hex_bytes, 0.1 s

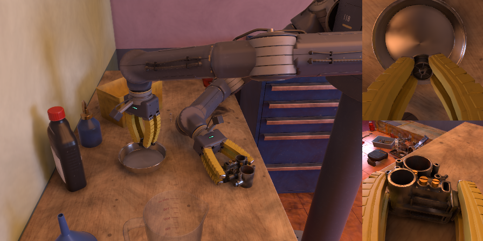R 151 570 682, 54 26 -80, -83 -1 -56, 87. L -118 522 777, 0 100 0, -82 0 58, 17. Camera 1495, -1 50 87, 100 1 0

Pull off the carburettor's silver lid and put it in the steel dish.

8008008008008008004C27FB7F6865800800800F9D
